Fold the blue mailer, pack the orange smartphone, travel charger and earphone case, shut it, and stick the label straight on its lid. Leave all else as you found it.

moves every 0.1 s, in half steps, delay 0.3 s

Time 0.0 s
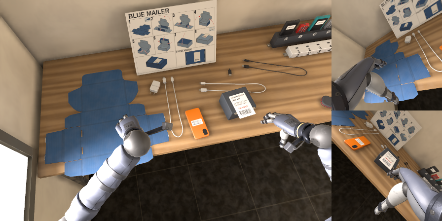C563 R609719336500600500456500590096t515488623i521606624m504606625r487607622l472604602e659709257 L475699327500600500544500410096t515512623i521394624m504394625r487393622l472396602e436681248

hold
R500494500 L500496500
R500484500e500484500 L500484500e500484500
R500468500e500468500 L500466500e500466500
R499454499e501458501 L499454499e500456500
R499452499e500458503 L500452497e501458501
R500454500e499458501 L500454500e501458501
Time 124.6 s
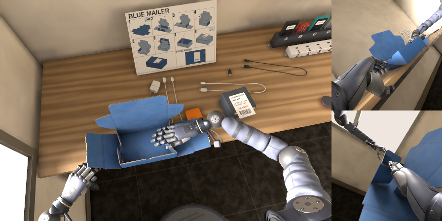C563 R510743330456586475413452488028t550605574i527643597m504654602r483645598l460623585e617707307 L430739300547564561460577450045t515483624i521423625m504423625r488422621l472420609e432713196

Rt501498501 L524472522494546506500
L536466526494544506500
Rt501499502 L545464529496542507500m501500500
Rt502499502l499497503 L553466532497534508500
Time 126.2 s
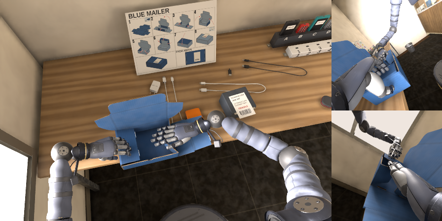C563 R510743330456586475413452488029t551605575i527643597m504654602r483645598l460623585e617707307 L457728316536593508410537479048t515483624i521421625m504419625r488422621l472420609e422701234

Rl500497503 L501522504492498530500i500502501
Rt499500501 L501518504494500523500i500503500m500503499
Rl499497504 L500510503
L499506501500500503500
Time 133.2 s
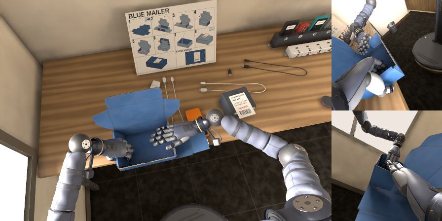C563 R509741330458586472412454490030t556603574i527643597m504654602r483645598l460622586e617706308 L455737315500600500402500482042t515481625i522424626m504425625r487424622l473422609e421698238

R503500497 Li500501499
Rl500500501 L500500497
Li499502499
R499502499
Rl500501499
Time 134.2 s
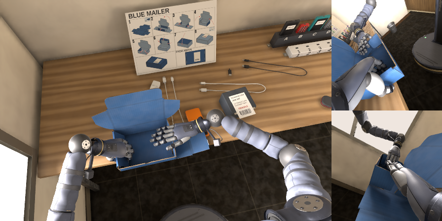C563 R509741329458586472412454490030t556603574i527643597m504654602r483645598l460623585e617706308 L455737315500600500402500483038t515479625i521424625m504426625r487427622l473425609e421698237

Rl500501500 L493500496496502493500t503474489i500517497m501510497
L497496500494502494500t505466480i500522494m501514495
Rl500501499 L500494503493500496500t504472484
Rl500499501 L500494503492500497500t503477488i499517495m500511497r501507498l500504500
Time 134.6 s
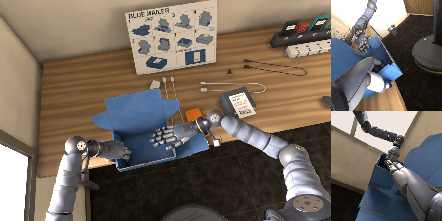C563 R509741329458586472412454490030t556603574i527643597m504654602r483645598l460624584e617706308 L453738313506600499401505484020t516464623i521429624m504430625r487433622l472433609e420698236

Rl499500500 L500494500492502497500t502479489i499518494l500505500
L499494501493500496500t503478488m500511497l500505500
Rl500501499 L499494501493500496500t503475486i499520493m500513496r500503499l500504500
Rl500499501 L499494501492500497500
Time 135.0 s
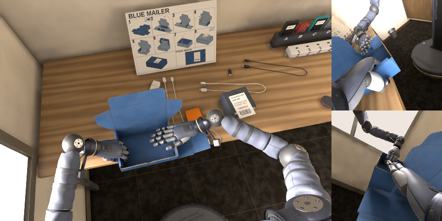C563 R509741329458586472412454490030t556603574i527643597m504654602r483645598l460624584e617706308 L453737313509599494401508485003t517454619i521436624m504437623r488436621l472432609e421697239

Rl501499501 L499496501485500495500
Rl500499500 L499496501476502493500t504474485i501521492m501513495l500502500
Rl500499500 L499498501468502492500
Rl500499501 L499500501465502492500
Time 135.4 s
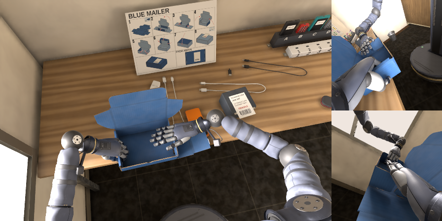C563 R509741329458586472412454490030t556603574i527643597m504654602r483645598l460624584e617706308 L453736313512598488402510485002t516455620i519437624m503438624r488438620l472437609e422696243

Rl501500500 L501500501463500491500
L501500501463500491500t502474486i498520492r500501500l501502500e522480551
Rt499500501l500500501 L501508499472502494500t502474486i498518492m501510496
L500514500479502495500t503475487i498515494m501508497e516486531
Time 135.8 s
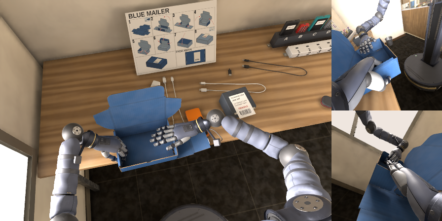C563 R509741329458586472412454490030t556604574i527643597m504654602r483645598l460623584e617706308 L453735313518592465402513483002t517456621i522437625m504439624r488439620l472439609e427694253

Rt499500502 L499522499t503478489i499512495m501506497
Rt500499502l500499501 L499532499t503481491i500510496m501505498r500500501
Rt501499502l500499501 L499542499i500509497
Rt501499501 L499546499t502483492i500508497
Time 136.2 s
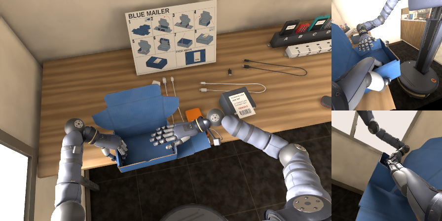C563 R510740329458586471412454490029t554605573i527643597m504654602r483645598l460624585e617706308 L453735313521586453402514483003t515459622i520439624m504441624r488440620l473441609e429691258

Rl500500499 L496544499r500501500
Rt501500499 Lt501482493i500510497m500506498l500501500
Lt500481492m500507498r500501500
hold
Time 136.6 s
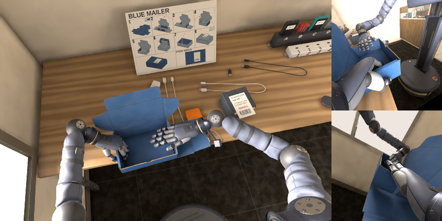C563 R510741328458586472412454490030t555604575i527643597m504654602r483645598l460623586e617707308 L454738313519588457402514485004t517458622i521438624m505441625r488440621l472441609e429692258

Rl500501499
L492532494476494495500t500485494i499510497m500507497r500501500l501501500
Lt499488495i499508497m500506497
Lt499490496i500507498m500505498l501500500
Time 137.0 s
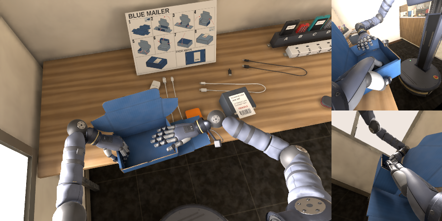C563 R510741328458586472412454490030t556604574i527643597m504654602r483645598l460623584e617707308 L454738313519588457402514485004t518458622i521437625m504440625r488441621l471442609e429692258

R494502506 L492530494t499488495i500508498
R493492507501492499500l500500501 L493524493479492495500t501475488i500515495m500509496r500502500l501500500
R496480507506486500500 L496514490479488495500t503465479i499521491m501512494r500503499
R515472510507492502500l500498502 L499504487482486495500r500504499
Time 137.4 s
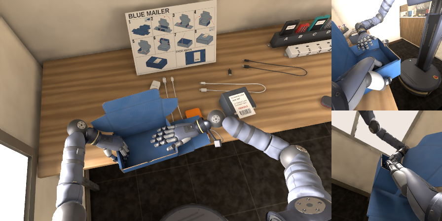C563 R510740329458586472412454490030t556604574i527643597m504654602r483645598l460624584e617707308 L454738313519588457402513485004t518458623i521438625m504440625r488442621l472443609e429692258

R544472508510502502500l500499501 L502498484485488495500i499521491m501513494l501502499
R571480496510514502500e584470472 L505494482487490496500i500520492
R589492486508522503500e605462454 L504494487492492497500l501501500
R596500482507526502500 L503496494494496497500t503468481
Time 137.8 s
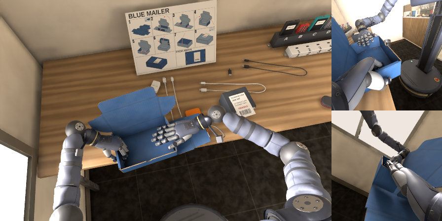C563 R514735331459588475413454483030t556604574i527643597m504654602r483645598l460623585e621704309 L454737312522587456403513479003t517457623i519439625m505440625r488442621l472443609e427693254

R598502480506526500500 L500500500t503469482i500520492
R596502482506526500500 L499500501499504499500t502470483m500512495l500499500
R594502482506526500500 L499500501499506499500t502471483i501519492m500511495
R579502484506522500500 L499502501497506500500t502472484i501519493
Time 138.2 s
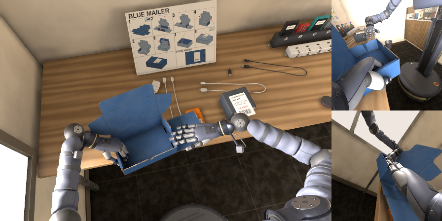C563 R535734327454588489411454496030t556604574i527643597m504654602r483645598l460623585e645694297 L454736310524585454404514475002t518457622i519438625m505441625r488443621l472444609e426694253

R562502490506518500500 Lt501472485i500518493l501500500
R555504491504516499500e536436474 L500502500500504500500
R551504490503514500500e529440478 L499502501500504500500t501473486
R545502492503512500500 Lt501474486m500510495
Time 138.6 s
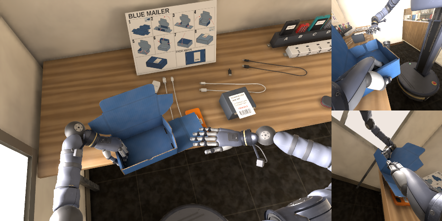C563 R552734325453588501412453510030t556604574i527643597m504654602r483645598l460623585e660678285 L454736310523585452403514479002t518457622i520438625m504441625r488444621l472444609e427693255

R540502492503510500500 L500502500499502501500i501517493
R538502491501510499500
R538502491501510499500 L500500500499504499500
R531502495501508499500 L500500500499504499500
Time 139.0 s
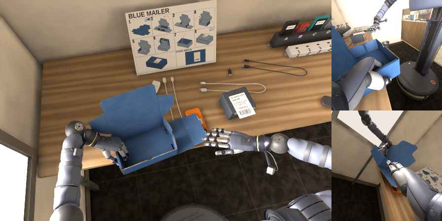C563 R562734323453588508414453517030t556604574i527643597m504654602r483645598l460623585e665668280 L454736311522585452403514481003t518457622i520438625m504441625r488444621l473444609e427693255

R516502499 L499502501499504501500t500473485i499518493
R503500500500502500500 L499502501499504501500
hold
hold
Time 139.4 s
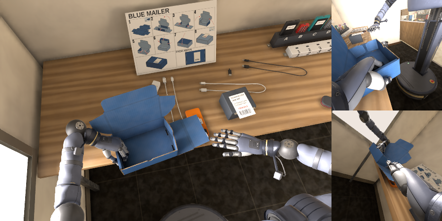C563 R569734322454588511414453521030t556604574i527643597m504654602r483645598l460623585e667667272 L454736311520585452402514484003t518457622i521438625m503441625r488444621l473444609e428692257

hold
L499502504500508500500
L498502510499516499500
L498502513499518499500
L497500511499516501500e516478534
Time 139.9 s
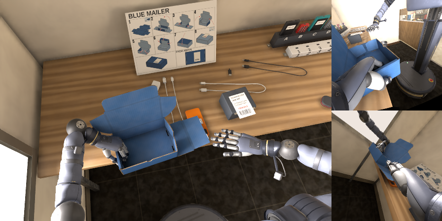C563 R568734322454588512415453522030t556604574i527643597m504654602r483645598l460623585e667667272 L454736311519585451402514485003t518457622i521438625m503441625r488444621l473444609e429692258

L497500506499510501500
hold
hold
L501502496499496499500t499479490i499514495m501508497r500501500
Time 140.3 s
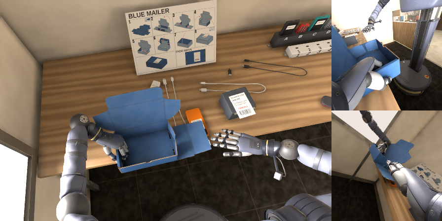C563 R569734322454588512415453522030t556604574i527643597m504654602r483645598l460623585e667667272 L453736313513585449401513497003t518457622i521438625m503441625r488444621l473444609e432688265

L504502493497490500500t499492497i500505499m500503499e485502481
L504502490497488500500t500501500i500499500m500499500r500499500l500499500e478500477
L503502489497488500500t500502500i500498500m500498500r500498500l500498500e481502477
L503502489497488500500t500502500i500497500m500497500r500496500l500496500
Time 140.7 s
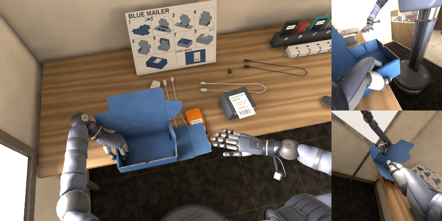C563 R569735322454588512415453522030t556604574i527643597m504654602r483645598l460623585e667667272 L453736313514585449401514496003t518457623i521438625m504441625r488444621l473444609e431688263

R501502501 L503502492497486500500t501503500i500496500m500496500r500495500l500495500
R503506509500496500500e499512499 L503500492501488501500t499516500i500488500m500489499r500487500l499487501
R505508514500494500500e496518501 L502496493510490504500t498526500i500484500m500485500r500488501l500482501
R504506510 L503492497517492509500i500490500r500488501l499484500
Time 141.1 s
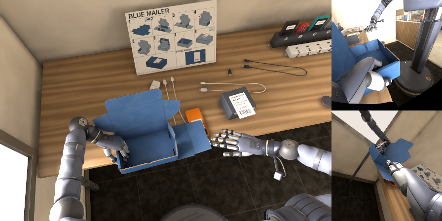C563 R569735322454588512415453522030t556604574i527643597m504654602r483645598l460623585e667667272 L454736311518585450402513487010t517461623i521435625m504438626r488441621l473441609e427689258

L501488499521494513500t499509500i500498500r500491500l500491499
R500500500 L501484499524494513500t499500501
L503484497525494515500
L501486499525494515500
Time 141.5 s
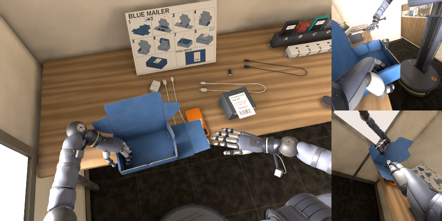C563 R569736324454588510414453520030t556604574i527643597m504654602r483645598l460623585e667669272 L455735310516590459402509482049t516486624i521420625m503423626r488426622l472422610e422690250

L500480500525492512500
L494454500530488505500
L491428503532484502500
L507432504525474503500
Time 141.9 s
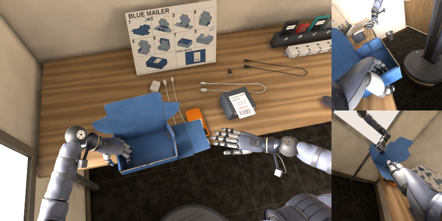C563 R569736324454588510414453520030t556604574i527643597m504654602r483645598l460623585e667670272 L455732311507597478402502478047t515484625i521422625m503423626r488422621l472420609e416688241

L531452506514462506500
L554478509501454513500
L569498511493450518500
L568516512491454517500
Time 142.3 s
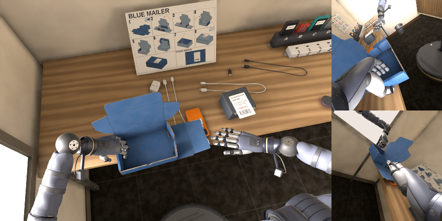C563 R569736324454588510414453520030t556604574i527643597m504654602r483645598l460623585e667669272 L455719312505600499407504463047t515484625i521422625m503423626r488422621l472420609e411685231

L558532514490462515500
L542552518488476514500
L529566522488488511500
R500500500 L518566519491494508500
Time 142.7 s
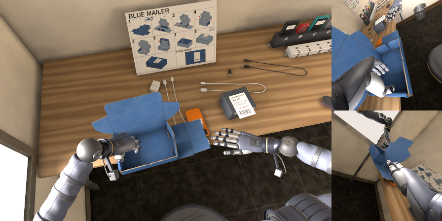C563 R569736324454588510414453520030t556604574i527643597m504654602r483645598l460623585e667669272 L469720315493600494426491434047t515484625i521422625m503423626r488422621l472420609e414686238

L513558513494498506500
L507544507
L501532501
L499526501
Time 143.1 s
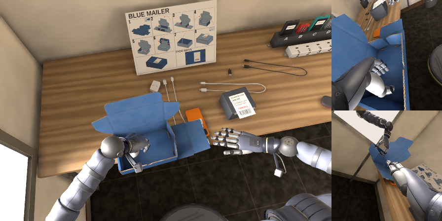C563 R569736324454588510414453520030t556604574i527643597m504654602r483645598l460623585e667669272 L474734318486598485433480428047t515484625i521422625m503423626r488422621l472420609e420692245

L499526501
L496526499
Li499496501m501496501
Li499494502m501495501
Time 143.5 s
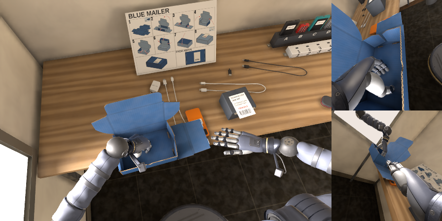C563 R570736324454588511414453520030t556604574i527643597m504654602r483645598l460623585e667669272 L476739320487598486433481428044t515484625i522425625m504425625r488422621l472420609e421694245

Li499493502m501494501
Li499492502m500494501
Li499491502m500494502
R496500504 Li499490502
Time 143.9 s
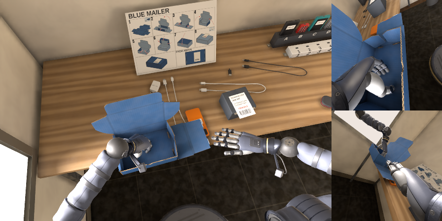C563 R570736324454588511414453520030t556604574i527643597m504654602r483645598l460623585e667670272 L476739320488598487433482428043t515484625i521427624m504425625r488422621l472420609e421694244

R496500507 Li499489501
Li499489501m499494501
Li499488501
Li499487501
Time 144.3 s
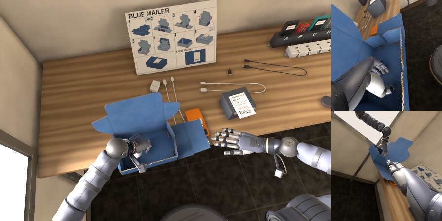C563 R569736324454588511414453519030t556604574i527643597m504654602r483645598l460623585e667669273 L476739320488598487433482428044t515484625i521426625m505423625r488422621l472420609e421694244

hold
Rt502499501i500499502 Li500486501
Rt517484510i498492510m500495505r500499501 Li500486501
Rt522456528i496479519m500485513r501490509l502497504 L493526498494498506500i500485501
Rt502427543i495471522m500469520r503477518l504495507
Rt460412540i497473516m500461516r504472519l508489512 Li500484501
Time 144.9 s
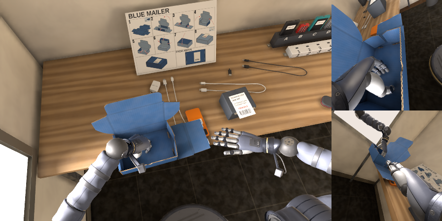C563 R569736324454588511414453519032t561600577i526641600m504652604r483644598l460623585e667669273 L476739319488598487433482428045t515484625i521425625m504422625r488422621l472420609e421694244

Rt441427521i498484508m500471509r504476513l509487512 Li500483501m499495502
Rt454458504m500485502r502484506l506492507 Li500483500
Rt478481497l503494504 Li500482500
Rt492493498r500497501l502496503
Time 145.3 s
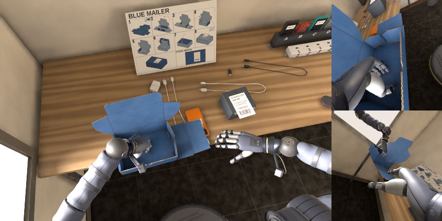C563 R569736324454588511414453519087t538506626i521606624m504611625r487615619l468611597e667670273 L476739319488598487433482428045t515484625i521425625m504422625r488422621l472420609e421694244

R491500506499498499500 Li500481500
R480498508499496496500
R472498511499496493500 Lm499496502
R470498512499496490500 Li500481500
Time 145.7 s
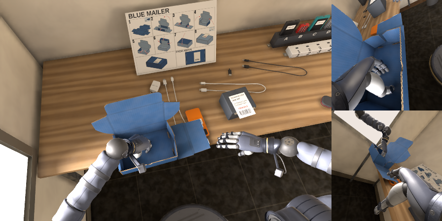C563 R569735324454588510414453519096t515488623i521605624m504606625r487607621l472604602e666669274 L476739319487598487433482428046t515484625i521424625m504421625r488422621l472420609e421694244

R471496514499496490500 Li500480500
R473496512497496491500 Lm499497502
R472496511497496491500
R470496512499496493500 Li500479500
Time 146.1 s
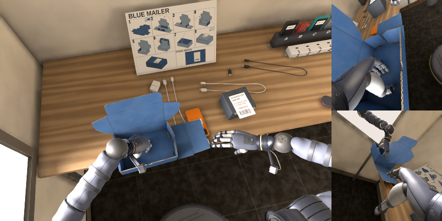C563 R563735326460591508410459516096t515488623i521605624m504606625r487607622l472605602e664665284 L476739319487598487433482428046t515484625i521424625m504421625r488422621l472420609e421694244

R464494515499494490500
R447492518497492486500e467560529
R432490524498490480500 Li500479499
R425490528498488477500 Li500479499m499498502
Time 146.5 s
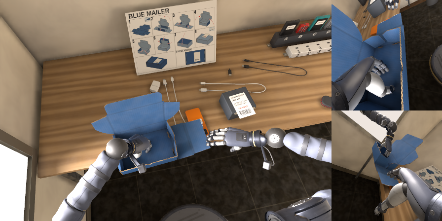C563 R557733327466594506407465513096t515488623i521605624m504606625r487607622l472605602e661669289 L476739319487598487433482428046t515484625i521424625m504421625r488422621l472420609e421694244

R416492531498482477500
R412496527499474479500
R419504517499468487500
R432510507499470496500 Lm499498501
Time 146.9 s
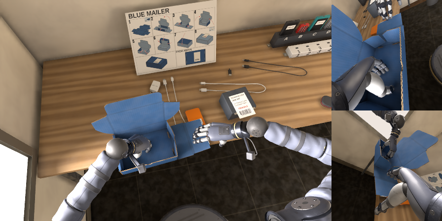C563 R542731332480598501402480503096t515488623i521605624m504606625r487607622l472605602e646687300 L476739319487598487433482428047t515484625i521422625m504422626r488422621l472420609e421694244

R442508498500482500500
R446504493
R449502491 Li500482500
R458502494500500500500
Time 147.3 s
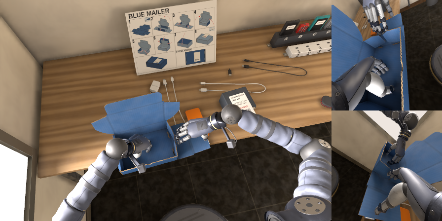C563 R526732333486599497402486484096t515488623i521605624m504606625r487607622l472605602e628696311 L476739320488598487433482428048t515484625i521421625m504422626r488422621l472420609e421694244

R491500503 Li500483500
R531498512
R563496517500502503500 Li500484500
R580498517500508508500
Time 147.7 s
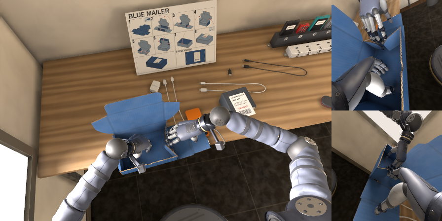C563 R519732331487599498402486483096t515488623i521605624m504606625r487607622l472605602e622698313 L475739319488598487433483428048t515484625i521420625m504422626r488422621l472420609e421694244

R586502506498514516500 Li500484500m500498500
R586506494498520521500 Li500484500m500498500
R588510487498526527500 Li500485500
R584512483498526530500 Lm500499500
